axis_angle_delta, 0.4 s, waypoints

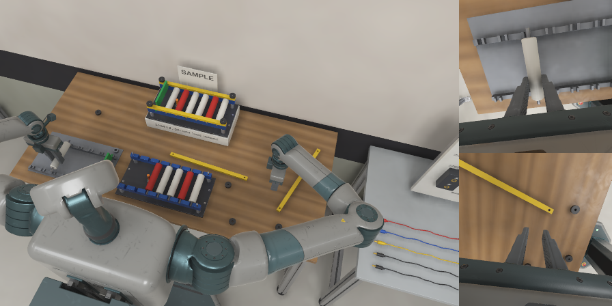R 534 -335 937, 0 0 -100, -100 0 0, 30. L 424 566 860, 0 0 -100, 1 -100 0, 27. Base. Camera -144 -332 2235, 50 13 -86, 28 -96 1

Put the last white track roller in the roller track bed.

right position: 0.0 -0.1 0.0
left position: 0.6 -15.7 4.3; rotation: -0.42 0.80 -0.43 0.1; gripper: 0.0
base: 0.0 0.0 0.0
